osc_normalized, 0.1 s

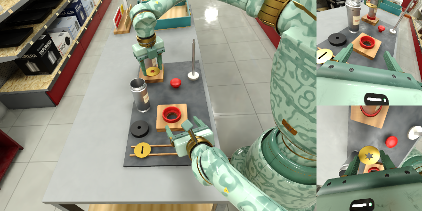R 502 -393 905, 0 0 -100, -99 -13 0, 59. L 487 -120 856, -2 -93 -37, -100 2 0, 90. Base. Camera 622 243 1383, -12 -67 -73, -94 31 -12

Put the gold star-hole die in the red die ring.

[-0.062, 0.098, 0.018, 0.000, 0.000, 0.000, 0.15, 0.000, 0.000, 0.000, 0.000, 0.000, 0.000, -0.64, 0.000, 0.000, 0.000]
